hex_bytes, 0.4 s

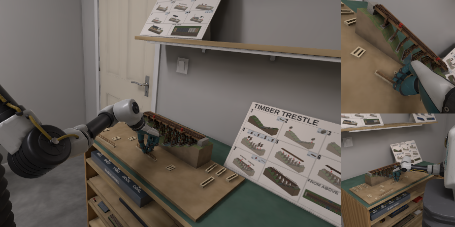R -63 428 760, 1 100 -1, 75 0 66, 0, tips 15 39 125, 24 53 126, 6 53 126, -10 40 66, -21 39 59. Base. Camera 462, 3 32 95, 100 -9 0

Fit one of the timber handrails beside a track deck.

7FF8047A1800800800FFF80C8497F77F27E77F38027D67EF8017FF7C780D7F87CE800800800
